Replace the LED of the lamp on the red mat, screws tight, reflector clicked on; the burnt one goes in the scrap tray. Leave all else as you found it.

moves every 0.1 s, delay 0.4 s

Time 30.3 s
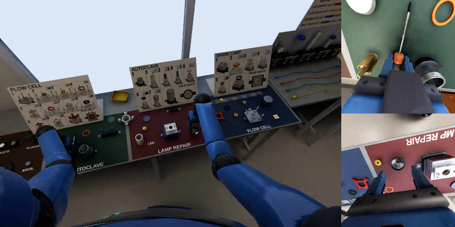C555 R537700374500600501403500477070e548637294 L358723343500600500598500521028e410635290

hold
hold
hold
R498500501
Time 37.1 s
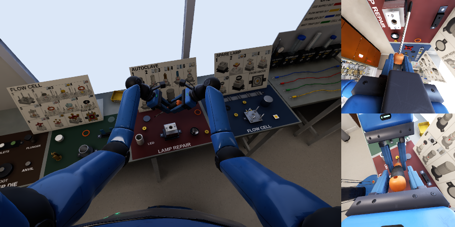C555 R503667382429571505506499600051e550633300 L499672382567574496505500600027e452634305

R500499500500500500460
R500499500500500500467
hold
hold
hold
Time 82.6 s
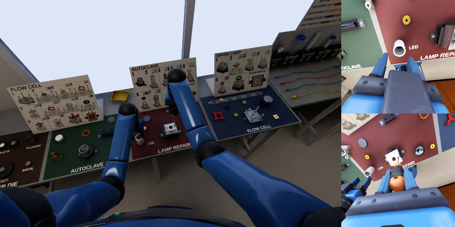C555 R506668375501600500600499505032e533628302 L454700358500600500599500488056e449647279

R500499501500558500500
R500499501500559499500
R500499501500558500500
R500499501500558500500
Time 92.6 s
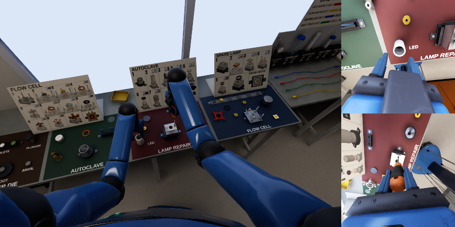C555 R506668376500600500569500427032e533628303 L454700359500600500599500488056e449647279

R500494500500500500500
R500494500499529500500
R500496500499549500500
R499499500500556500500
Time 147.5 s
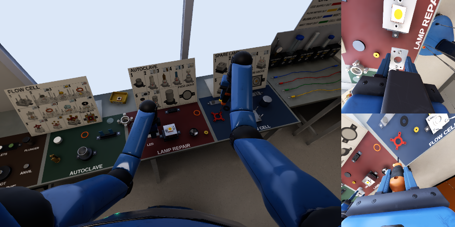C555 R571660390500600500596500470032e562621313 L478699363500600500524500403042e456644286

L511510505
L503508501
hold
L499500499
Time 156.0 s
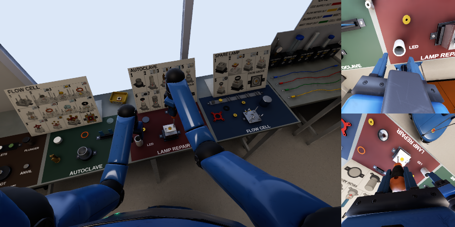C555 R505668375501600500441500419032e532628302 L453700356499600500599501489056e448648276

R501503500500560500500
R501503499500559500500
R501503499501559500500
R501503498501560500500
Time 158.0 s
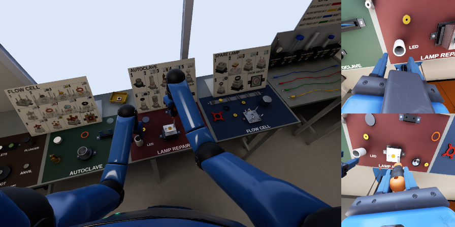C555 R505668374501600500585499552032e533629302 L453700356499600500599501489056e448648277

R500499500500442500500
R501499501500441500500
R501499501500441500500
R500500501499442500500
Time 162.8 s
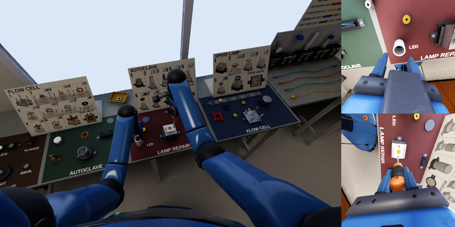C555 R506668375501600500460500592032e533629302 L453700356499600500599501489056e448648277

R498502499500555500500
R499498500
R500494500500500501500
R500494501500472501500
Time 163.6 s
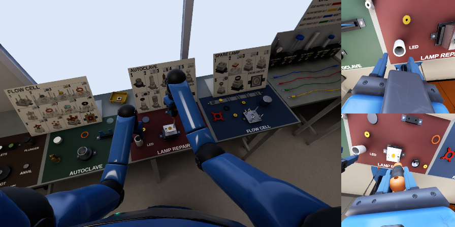C555 R506667373500600500580500560032e533629301 L453700356499600500599501489056e448648276

R500499502500441500500
R500500502500441500500
R500500501500442500500
R499499500500442500500
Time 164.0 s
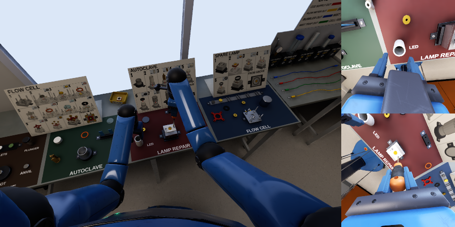C555 R506666374500600500512500599032e533629302 L453700356499600500599501489056e448648276

R499499500500441500500
R499500500500441500500
R499500500500442500500
R498499500500441500500
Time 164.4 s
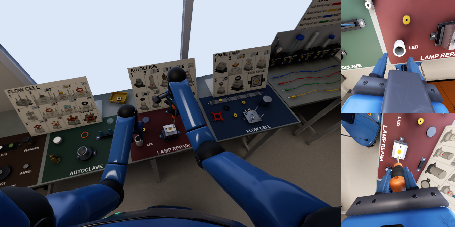C555 R506666374500600500430500571032e533628302 L453700356499600500599501489056e448648276

R498499500500441500500
R499499499500442500500
R499500498500442501500
R499500498500441501500
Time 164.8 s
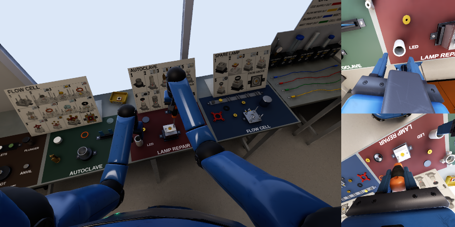C555 R505666375500600500401500490032e533628302 L453700356499600500599501489056e448648276

R500499499501441500500
R500499499501442500500
R500500498500445500500
R500500499500466500500
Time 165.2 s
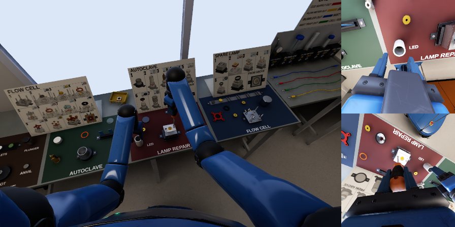C555 R505666374500600500446500416032e533628302 L453700356499600500599501489056e448648276

R500499499500488500500
hold
hold
R500500500500480500500
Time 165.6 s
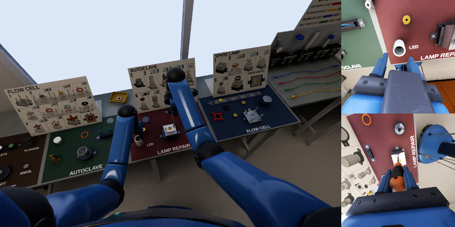C555 R505666374500600500530500404032e533628302 L453700356499600500599501489056e448648276

R500500500501463500500
R500504500501473500500
R500508499500495500500
R500505500500524500500
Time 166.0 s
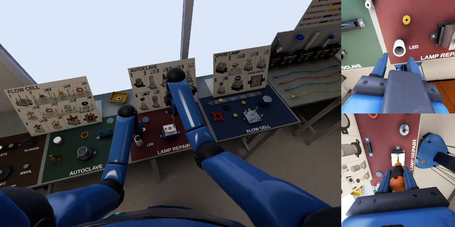C555 R505666374500600500540500408032e533629302 L453700356499600500599501489056e448648276

R499504502500547500500
R499503503500557500500
R500503503500560500500
R501503503500560500500
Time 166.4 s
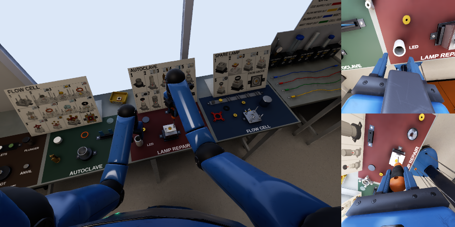C555 R505668374500600500568500427032e533629302 L453700356499600500599501489056e448648276

R501503502501559500500
R502503502501559500500
R503503502501560500500
R503503502501560500500
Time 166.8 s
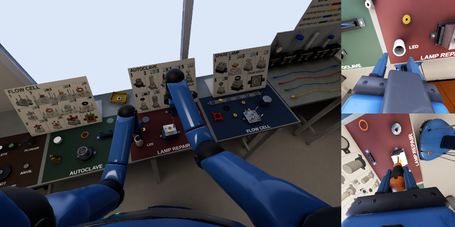C555 R505668375501600500496500400032e532628303 L453700356499600500599501489056e448648277

R503503501501560500500
R503503501501560500500
R503503501501560500500
R503503500501560500500
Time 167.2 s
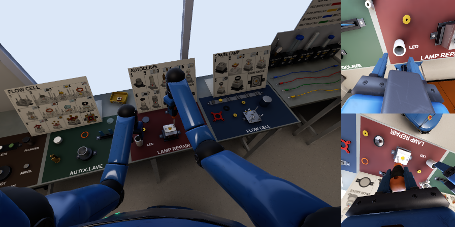C555 R505668376500600499419500441032e533628303 L453700356499600500599501489056e448648277

R503503499501560499500
R502503499501560499500
R502503499500560499500
R501503498500560499500
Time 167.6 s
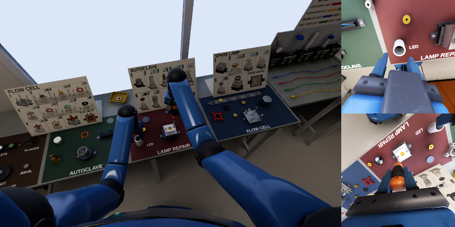C555 R506668375500600499403500526032e533628303 L453700356499600500599501489056e448648277

R501503498501560499500
R500503498501559499500
R500503498500559500500
R500503499500560500500
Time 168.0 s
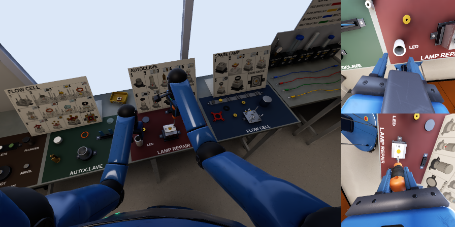C555 R507668375500600499460500592032e534629302 L453700356499600500599501489056e449648277

R499502499500555499500
R499498499500530499500
R501494500500500499500
R502494501500471500500
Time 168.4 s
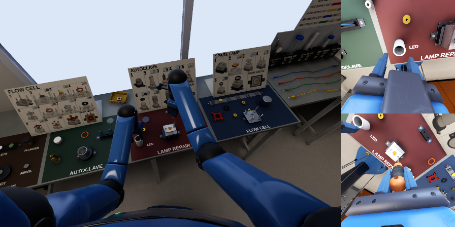C555 R506668374500600500547500588032e534630301 L453700356499600500599501489056e448648277

R502497501500451500500
R502499501500443500500
R501499502500442500500
R501499502500442500500
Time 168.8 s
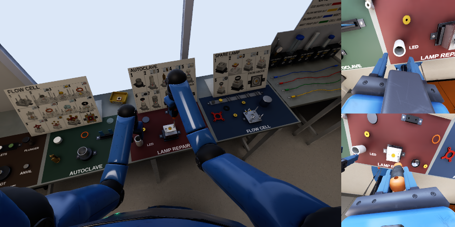C555 R506667373500600500580500560032e533630301 L453700356499600500599501489056e449648276

R500499502500442500500
R500500502500441500500
R499500502500441500500
R499499501500442500500
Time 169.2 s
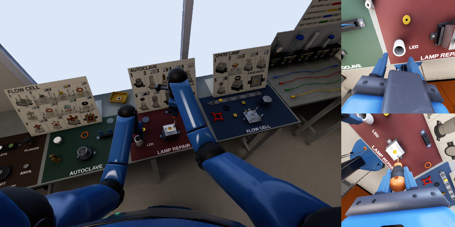C555 R507667374500600500512500599032e533629302 L453700356499600500599501489056e448648276

R498499501500442500500
R498500501500441500500
R498500500500441500500
R498499500500441500500
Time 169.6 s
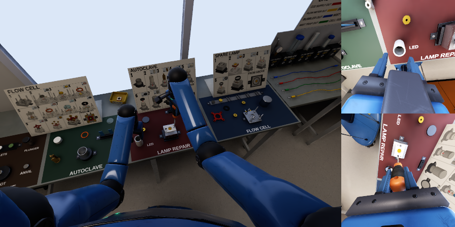C555 R507667375500600500430500571032e533628302 L453700356499600500599501489056e448648276

R498499500500441500500
R498499499500442500500
R498499498500442500500
R498499498500441500500
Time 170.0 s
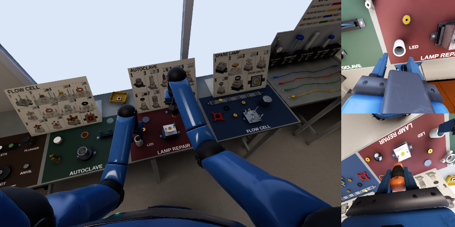C555 R506667375500600500401500490032e533628303 L453700356499600500599501489056e448648276

R498500497500441500500
R499500497500441500500
R500500498501445500500
R500499499501467500500
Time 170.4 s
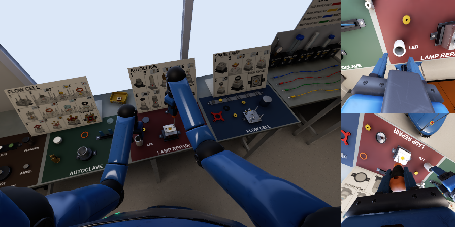C555 R505666375500600500446500416032e533628303 L453700356499600500599501489056e448648276

R500499499500489500500
hold
hold
R501499499500479500500
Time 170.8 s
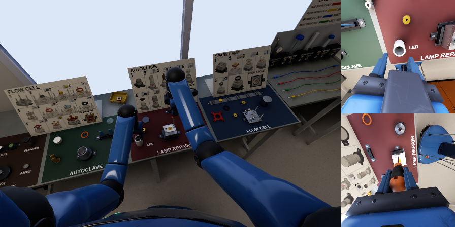C555 R505667374500600500530500405032e533628302 L453700356499600500599501489056e448648276

R501500498500462500500
R501504498500473500500
R500507499500495500500
R500506501500524500500
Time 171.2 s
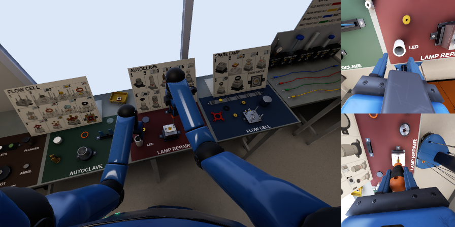C555 R505667374500600500539500408032e532628302 L453700356499600500599501489056e448648276

R500504502500547499500
R500503502500557499500
R501503502500559500500
R501503503500560500500
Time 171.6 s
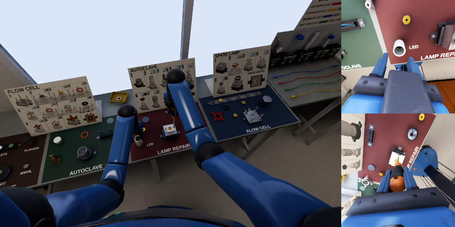C555 R505668374500600500568500427032e533629301 L453700356499600500599501489056e448648276

R502503503500560500500
R502503502500560500500
R502503502501560499500
R503503501501559499500
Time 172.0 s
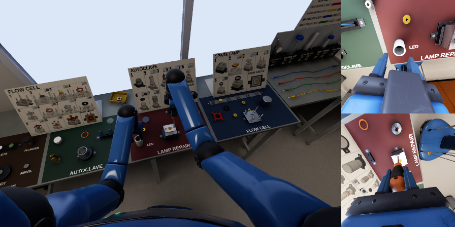C555 R505668375500600500497500400032e533628302 L454700356499600500599501489056e449648277

R503503501501559500500
R503503501500560500500
R503503500500560499500
R503503499501560499500
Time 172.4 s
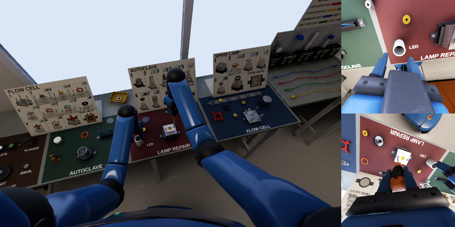C555 R505668376500600500419500441032e533628303 L453700356499600500599501489056e448648277

R503503499501560499500
R503503499501560499500
R502503498500560499500
R502503498500560499500
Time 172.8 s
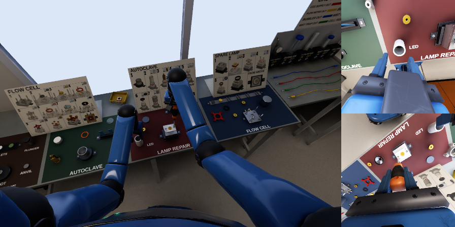C555 R506668375500600499403500526032e533628303 L453700356499600500599501489056e448648277

R501503498500559499500
R501503498500559499500
R500503498500560499500
R499503498500560499500
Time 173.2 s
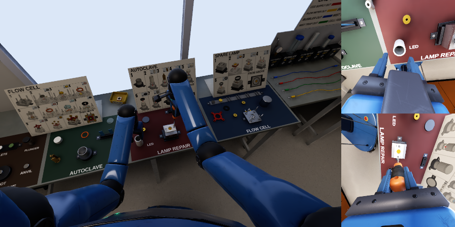C555 R507668375500600500460500592032e534629302 L454700356499600500599501489056e449648277

R499502498500554499500
R500498499500530499500
R501494500500500499500
R502494501500471499500
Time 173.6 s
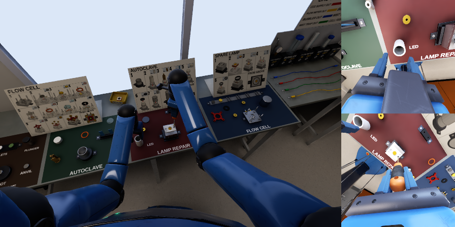C555 R506668374499600500547501588032e534630301 L453700356499600500599501489056e448648277

R502497501500451500500
R502499501500443500500
R501499501500442500500
R501499502500442500500
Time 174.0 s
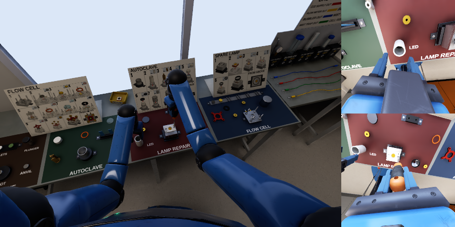C555 R506667373500600500580500560032e534630300 L453700356499600500599501489056e448648276

R500499503500442500500
R499500503499441500500
R499500502499441500500
R499499501500442500500
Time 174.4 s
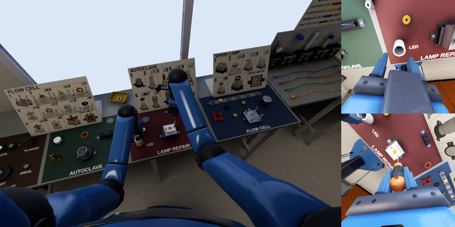C555 R507667374500600500511500599032e533629301 L453700356499600500599501489056e448648276

R499499500500442500500
R498499500500441500500
R498500501500441500500
R498500500500441500500
